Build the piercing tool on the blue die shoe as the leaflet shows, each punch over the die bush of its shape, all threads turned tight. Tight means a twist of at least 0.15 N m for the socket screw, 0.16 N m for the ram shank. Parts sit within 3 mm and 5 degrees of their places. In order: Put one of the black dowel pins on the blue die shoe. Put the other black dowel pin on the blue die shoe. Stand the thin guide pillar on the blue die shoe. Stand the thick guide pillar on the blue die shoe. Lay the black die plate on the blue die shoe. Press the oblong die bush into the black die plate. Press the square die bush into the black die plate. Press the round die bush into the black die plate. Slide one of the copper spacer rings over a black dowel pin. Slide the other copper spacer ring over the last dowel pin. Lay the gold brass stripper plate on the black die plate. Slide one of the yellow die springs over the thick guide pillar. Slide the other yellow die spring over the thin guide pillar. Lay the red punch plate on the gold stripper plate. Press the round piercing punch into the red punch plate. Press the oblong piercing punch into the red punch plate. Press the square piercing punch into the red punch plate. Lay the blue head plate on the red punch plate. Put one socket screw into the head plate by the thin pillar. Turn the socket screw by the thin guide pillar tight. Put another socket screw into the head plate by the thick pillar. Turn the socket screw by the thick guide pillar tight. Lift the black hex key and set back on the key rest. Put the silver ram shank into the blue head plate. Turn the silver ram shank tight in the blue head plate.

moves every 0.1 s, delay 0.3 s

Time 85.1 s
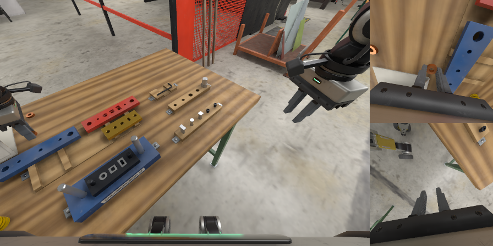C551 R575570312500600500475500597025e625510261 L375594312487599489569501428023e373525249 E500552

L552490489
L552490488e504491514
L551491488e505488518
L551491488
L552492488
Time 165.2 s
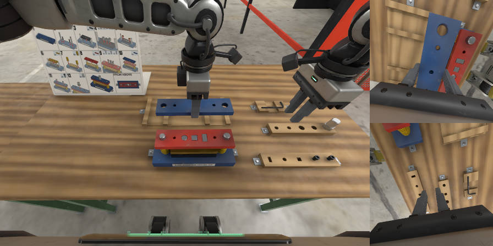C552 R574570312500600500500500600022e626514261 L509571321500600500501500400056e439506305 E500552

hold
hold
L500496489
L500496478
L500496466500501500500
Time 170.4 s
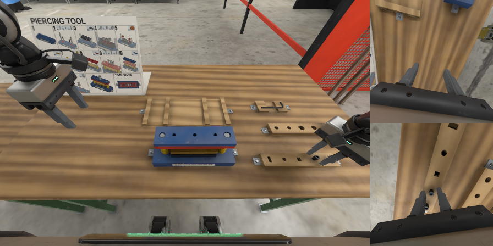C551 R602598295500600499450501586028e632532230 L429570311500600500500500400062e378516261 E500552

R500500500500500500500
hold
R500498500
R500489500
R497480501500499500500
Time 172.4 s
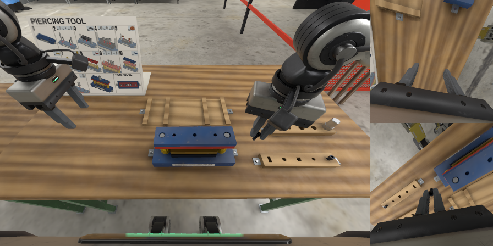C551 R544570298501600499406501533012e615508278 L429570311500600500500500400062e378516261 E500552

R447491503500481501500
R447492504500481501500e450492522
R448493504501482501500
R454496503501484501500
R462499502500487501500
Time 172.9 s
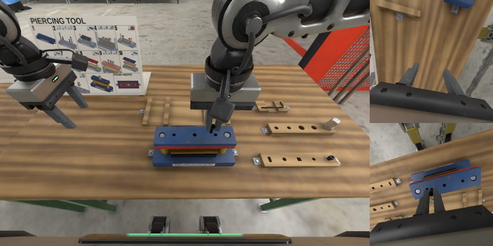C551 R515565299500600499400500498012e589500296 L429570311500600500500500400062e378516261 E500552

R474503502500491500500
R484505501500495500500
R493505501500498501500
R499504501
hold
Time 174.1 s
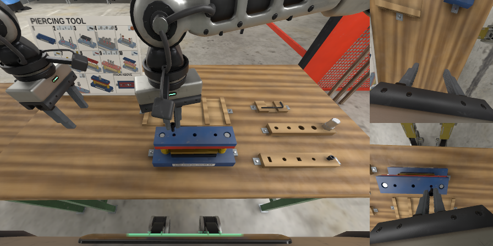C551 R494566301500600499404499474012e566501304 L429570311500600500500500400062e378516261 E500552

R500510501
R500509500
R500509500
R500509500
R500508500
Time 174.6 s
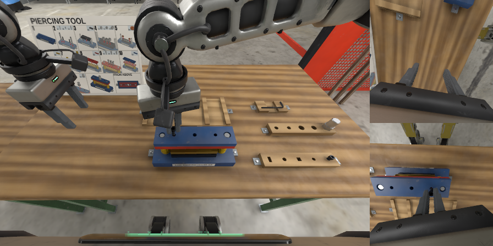C551 R494571301500600499403500474012e565503305 L429570311500600500500500400062e378516261 E500552

R500505500
R500502500
hold
hold
R500501500499522500500e499494498
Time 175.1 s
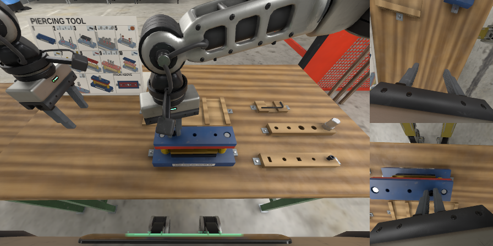C551 R494575301501600499404500474012e565505306 L429570311500600500500500400062e378516261 E500552

R500501500500544500500
R500501500500553500500
R500501500500553500500
R500501500500553500500e497488496
R500501500500553500500
R500501500500554500500
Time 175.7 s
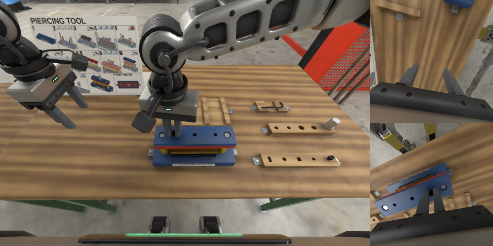C551 R494575301500600499403500524012e564502305 L429570311500600500500500400062e378516261 E500552

R500501500501554500500e496486494
R500501500501554500500
R500501500500553500500
R500501500500553500500e492484492
R500501500501554500500
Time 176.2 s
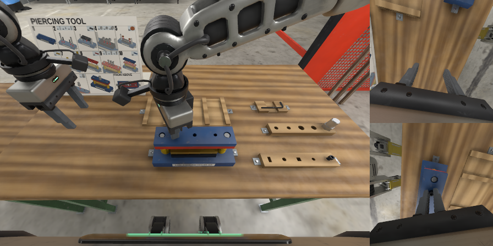C551 R494575301499600500467500594012e563496302 L429570311500600500500500400062e378516261 E500552

R500501500501554500500
R500501500500553500500
R500501500500553500500
R500501500500554500500
R500501500500554500500e486482487
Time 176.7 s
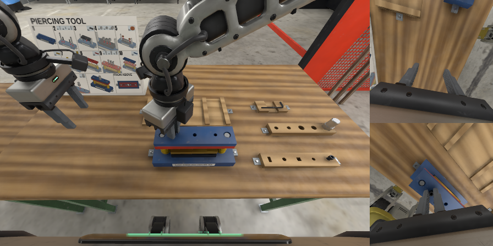C551 R494575301499600502561499579012e559488298 L429570311500600500500500400062e378516261 E500552

R500501500501553500500
R500501500501553500500
R500501499500554500500
R500501499500554500500
R500501499500553500500
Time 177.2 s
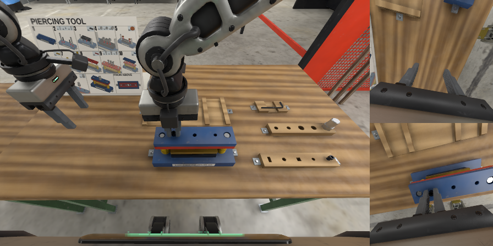C551 R494575301501600502600500493012e553479292 L429570311500600500500500400062e378516261 E500552

R500501499500553500500
R500501499500553500500
R500501500501553500500
R500501500501550500500
R500501500500532500500
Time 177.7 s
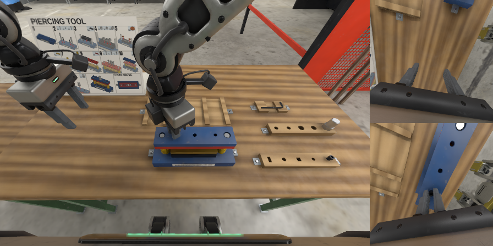C551 R495575301502600501549500413012e545472284 L429570311500600500500500400062e378516261 E500552

L500500500
hold
hold
R500501500500499500510
R500501500500500500509
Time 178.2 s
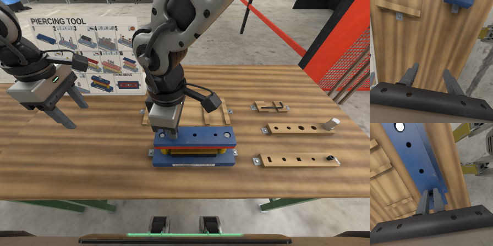C551 R495575301502600500483500401012e538469277 L429570311500600500500500400062e378516261 E500552

hold
hold
R499500500500487500500
R499500500500466500500
R500500500500452500500
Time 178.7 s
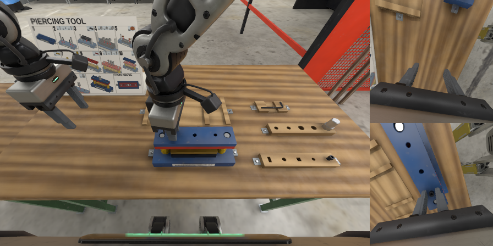C551 R495576301502600500482500402021e538469277 L429570311500600500500500400062e378516261 E500552

R501500500500447500500
R500500500500447500500
R500500500500447500500
R500500500500447500500
R500500501500447500500
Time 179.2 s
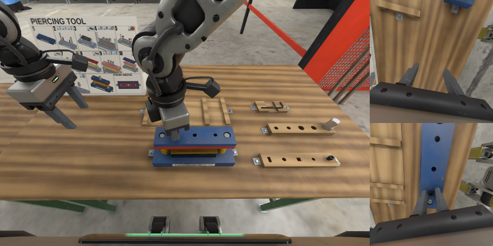C551 R494576301502600501543500410021e544472283 L429570311500600500500500400062e378516261 E500552

R500500501500447499500
R500500500500446499500
R499500500500446500500
R500500500499447500500
R500500500500447500500
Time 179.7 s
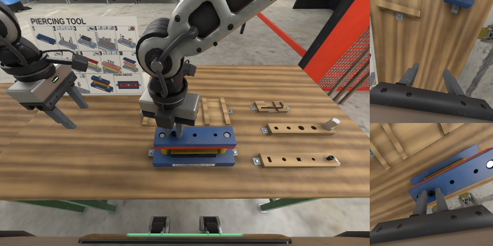C551 R494576301501600502599500486021e552479291 L429570311500600500500500400062e378516261 E500552

R500500500500447500500
R500501499500447500500
R499501500500447500500
R500500500500446500500e505513506
R500500500500446499500
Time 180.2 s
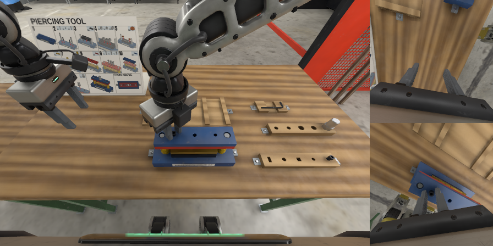C551 R494576301499600502566499575021e559488298 L429570311500600500500500400062e378516261 E500552

R500500500500447499500
R500500500499447500500
R500500500499447500500
R500500499500446500500e502511504
R500500499500446500500
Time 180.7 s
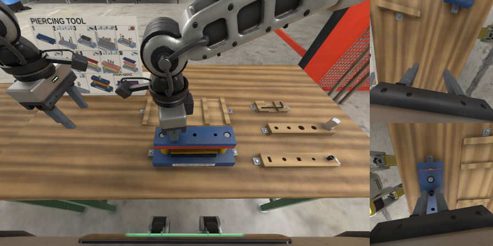C551 R494575301499600500474499596021e562496302 L429570311500600500500500400062e378516261 E500552

R500500500500446500500
R500501500500447500500
R500501500500447499500e499508503
R500500500500446499500
R500500500500446500500
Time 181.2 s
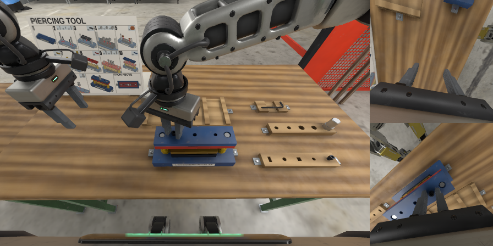C551 R494575301500600499405500531021e564503305 L429569311500600500500500400062e378516261 E500552

R501500500499447500500
R500500500500447499500e499506502
R500500501500458499500
R500500500500479500500
hold
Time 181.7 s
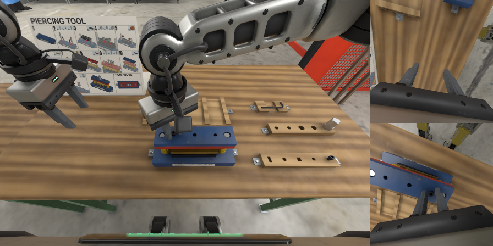C551 R494575301501600499422500438021e565508306 L429570311500600500500500400062e378516261 E500552

hold
R500500500500500500480
hold
hold
hold
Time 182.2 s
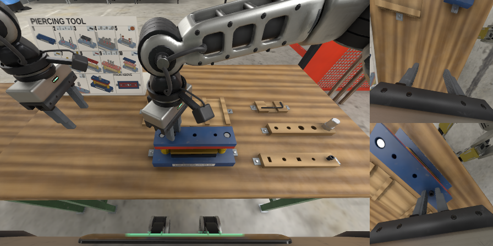C551 R494576301502600500451501413021e565509307 L429570311500600500500500400062e378516261 E500552

R500500500500512500500
R500500500500533500500
R500500500500548500500e500492498
R500500500500553500500
R500500500500554500500
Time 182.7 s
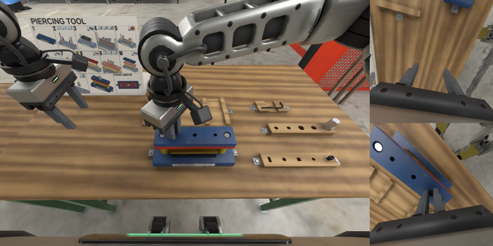C551 R494576301502600500440501420012e565509307 L429570311500600500500500400062e378516261 E500552

R500500500500554500500e499490497
R500500500500553500500
R499500500501553500500
R499500500501554500500e498488496
R499500500501554500500
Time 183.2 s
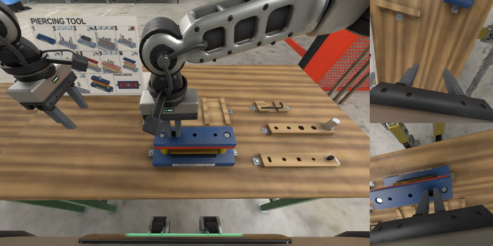C551 R494576301501600498400501505012e564505306 L429570311500600500500500400062e378516261 E500552

R499500500500553501500
R499500500500553501500e498488495
R499500500501553501500
R500500500501554500500
R500500500500554500500e494484493
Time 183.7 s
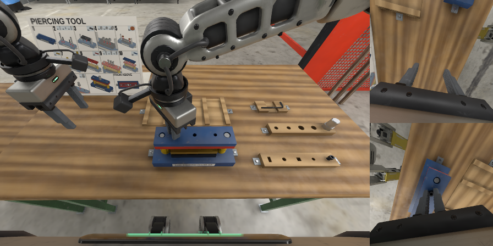C551 R494576301499600499449500586012e563499304 L429570311500600500500500400062e378516261 E500552

R500500500500553500500
R500500500501553500500
R500500500501554500500
R500501500500554500500
R500501500500553500500e488483489
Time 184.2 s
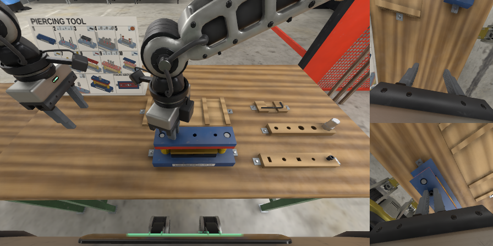C551 R494576301499600501544500590012e561491300 L429570311500600500500500400062e378516261 E500552

R500501500500553500500
R500501500500554500500
R500501500501554500500
R500501500501553500500
R500501500500553500500
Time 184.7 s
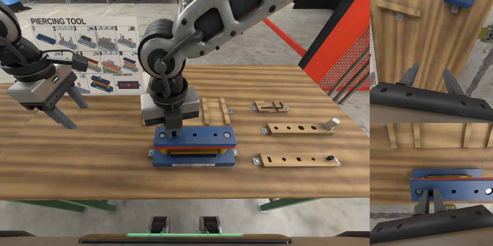C551 R494576301500600502599500513012e556483295 L429570311500600500500500400062e378516261 E500552

R500501500500553500500
R500501500500553500500
R500501500500554500500
R500501500501554500500
R500501500501553500500
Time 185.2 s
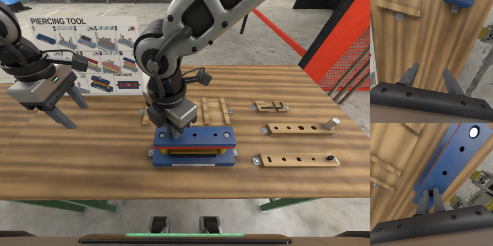C551 R494576301502600501565500424012e548476288 L429570311500600500500500400062e378516261 E500552

R500501500500541500500
R500501500500520500500
hold
R500500500500500500500
hold
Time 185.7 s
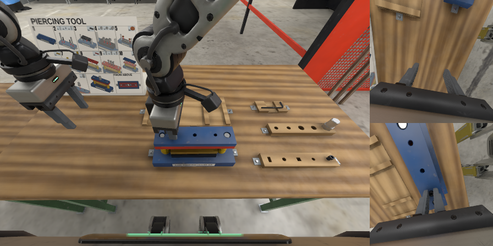C551 R495576301502600500485500401012e540470280 L429570311500600500500500400062e378516261 E500552

R500500500500500500510
R500500500500500500508
hold
hold
R500500500500488500500
R500500500500467500500
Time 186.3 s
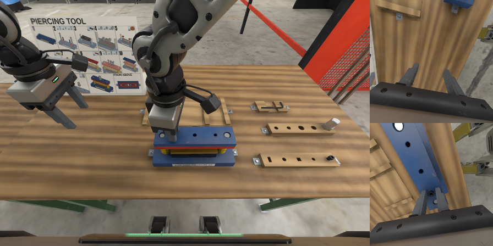C551 R494576301502600500483500402020e539470279 L429570311500600500500500400062e378516261 E500552

R500501500500451500500
R500500500500447500500
R500500500500447500500
R500500500500447500500
R500500500500447499500
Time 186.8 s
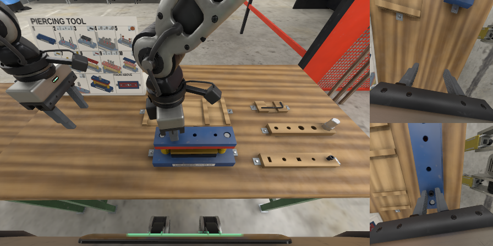C551 R494576301502600501524500403020e543472283 L429570311500600500500500400062e378516261 E500552

R500500501500447499500
R499500501500446500500
R500500500499446500500
R500500499500447500500
R500500500500447500500
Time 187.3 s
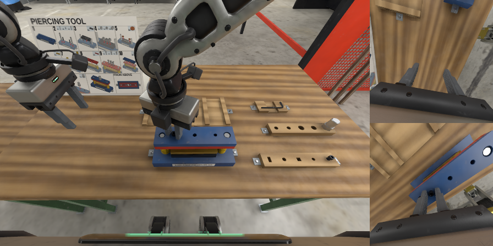C551 R494576301501600502594500467020e551479291 L429570311500600500500500400062e378516261 E500552

R499500500500447500500
R499501500500447500500
R500501500500447500500e507514507
R500500500500446499500
R500499500499446499500
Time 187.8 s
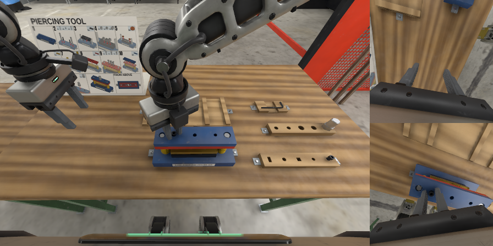C551 R494576301499600502580499561020e559488298 L429570311500600500500500400062e378516261 E500552

R500500500499447500500
R500501500500447500500e505512506
R500500499500446500500
R500500499500446500500
R500500500500447500500
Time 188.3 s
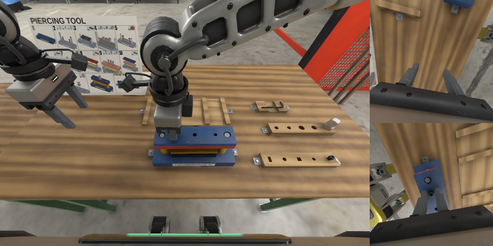C551 R494576301499600500493500600020e563495302 L429569311500600500500500400062e378516261 E500552

R500500500500447499500e501511504
R500500500500447499500
R500500499499446500500e502509503
R501500500499446500500
R500500500500447500500
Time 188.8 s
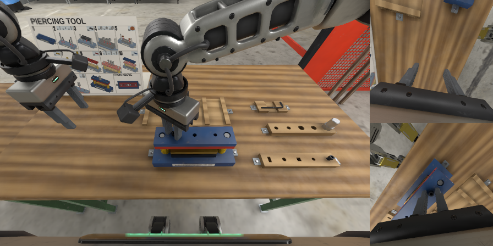C551 R494576301500600499413500549020e564502305 L429570311500600500500500400062e378516261 E500552

R500501500500447500500
R500500500500446499500e499506502
R501500501500446499500
R500500500500458500500
R500500500500480500500
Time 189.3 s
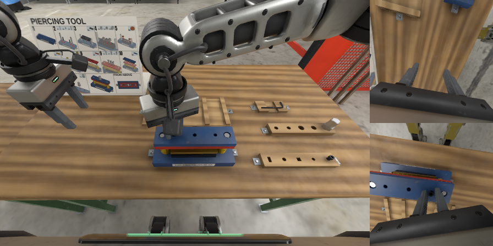C551 R494576301501600499411500454020e565508306 L429570311500600500500500400062e378516261 E500552

R500500500500495500500
hold
R500500500500500500480
hold
hold
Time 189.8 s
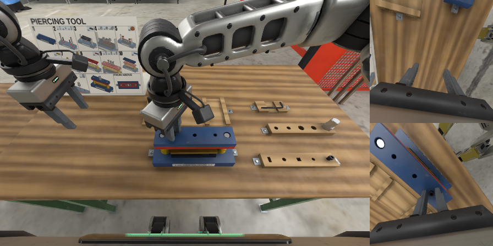C551 R494576301502600500451501413020e565510307 L429570311500600500500500400062e378516261 E500552

hold
R500500500500512500500
R500500500500533500500
R500500500500548500500e498490497
R500500500500553500500
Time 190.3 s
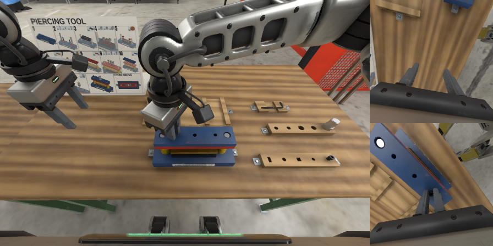C551 R494576301502600500449501414012e565510307 L429570311500600500500500400062e378516261 E500552

R500500500500554500500
R500500500500553500500
R500500500501553500500
R500500500501554500500e498488496
R499500500500554500500
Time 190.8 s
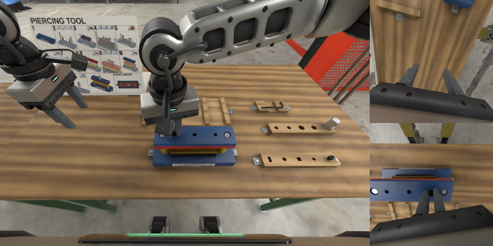C551 R494576301501600498401500485012e564506306 L429569311500600500500500400062e378516261 E500552

R499500500500553500500
R499500500501553500500
R500500500501554500500e497486495
R500500500501554501500
R500500500500553501500
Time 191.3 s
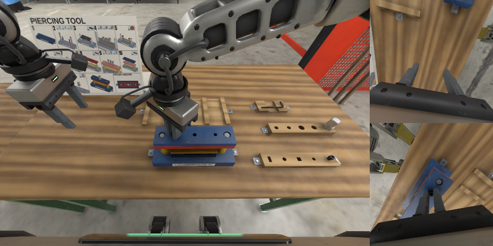C551 R494576301499600499433500574012e564501304 L429569311500600500500500400062e378516261 E500552

R500500500500553500500e494485493
R500500500500554500500
R500500500500554500500
R500500500501553500500
R500500500501553500500
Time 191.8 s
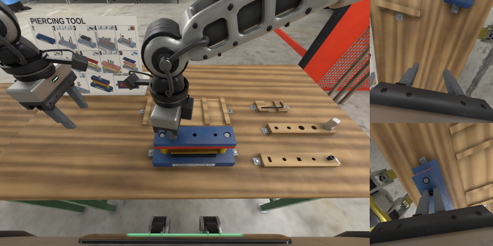C551 R494576301499600501525500597012e562494301 L429570311500600500500500400062e378516261 E500552

R500500500500554500500e489483490
R500500500500554500500
R500500500500553500500
R500500500500553500500
R500500500501553500500
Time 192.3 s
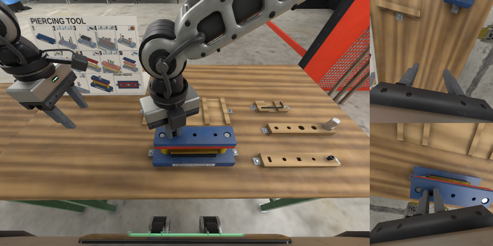C551 R494576301500600502595500531012e557486297 L429570311500600500500500400062e378516261 E500552

R500500500501554500500
R500500500500554500500
R500500500500553500500
R500500500500553500500
R500500500500553500500
